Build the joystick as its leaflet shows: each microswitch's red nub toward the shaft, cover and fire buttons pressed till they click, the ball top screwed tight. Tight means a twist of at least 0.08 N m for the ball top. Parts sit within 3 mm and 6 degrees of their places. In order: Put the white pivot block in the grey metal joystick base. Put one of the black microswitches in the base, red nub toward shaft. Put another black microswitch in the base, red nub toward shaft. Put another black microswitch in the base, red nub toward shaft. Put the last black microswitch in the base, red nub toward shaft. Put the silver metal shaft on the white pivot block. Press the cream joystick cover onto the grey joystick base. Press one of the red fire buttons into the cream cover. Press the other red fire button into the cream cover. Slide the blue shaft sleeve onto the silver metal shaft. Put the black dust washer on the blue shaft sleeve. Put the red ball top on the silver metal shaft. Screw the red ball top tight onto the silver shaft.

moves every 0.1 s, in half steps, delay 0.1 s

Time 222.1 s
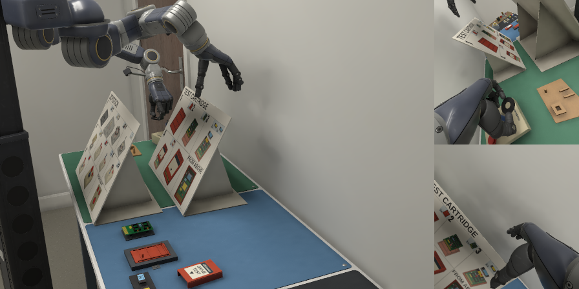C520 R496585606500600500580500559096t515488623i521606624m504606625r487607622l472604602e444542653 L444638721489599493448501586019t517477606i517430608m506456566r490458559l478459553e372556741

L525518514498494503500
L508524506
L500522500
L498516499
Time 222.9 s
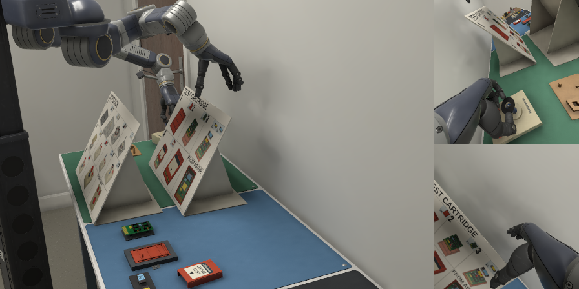C520 R496585606500600500580500559096t515488623i521606624m504606625r487607622l472604602e444542653 L450644724487599491445501584019t517477606i517430608m506456566r490458559l478459553e377561739

hold
hold
L498498499
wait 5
L500502500500500497500
L502504501498500493500
L500504500
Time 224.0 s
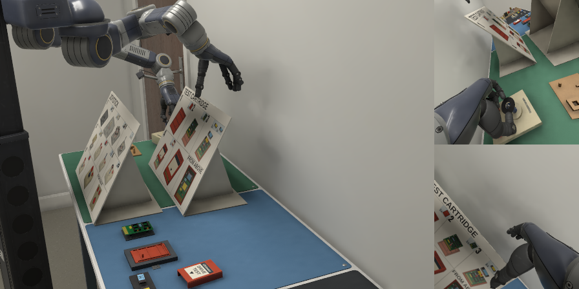C520 R496585606500600500580500559096t515488623i521606624m504606625r487607622l472604602e444542653 L450645724489599490445502584019t517477606i517430608m506456566r490458559l478459553e376562739

L498502499
hold
L496500495
L495500494
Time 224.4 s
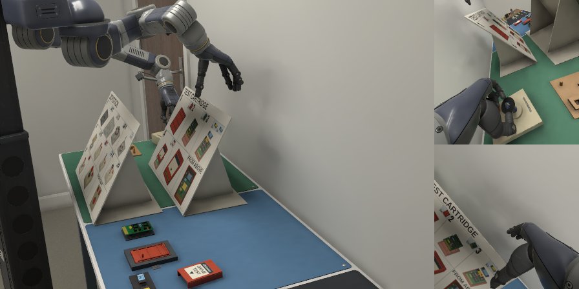C520 R496585606500600500580500559096t515488623i521606624m504606625r487607622l472604602e444542653 L450645724490599490445503584019t517477606i517430608m506456566r490458559l478459553e376563739

L495500496
L497500498
hold
L500502497
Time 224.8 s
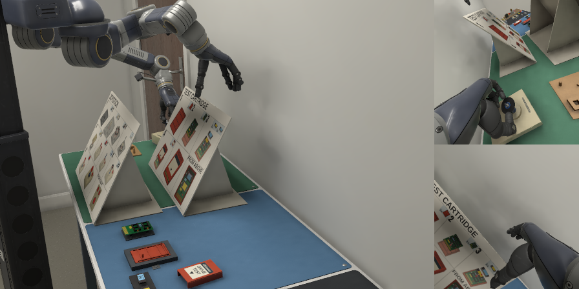C520 R496585606500600500580500559096t515488623i521606624m504606625r487607622l472604602e444542653 L449646724490599490445503584019t517477606i517430608m506456566r490458559l478459553e375563739

L501502498
hold
hold
hold
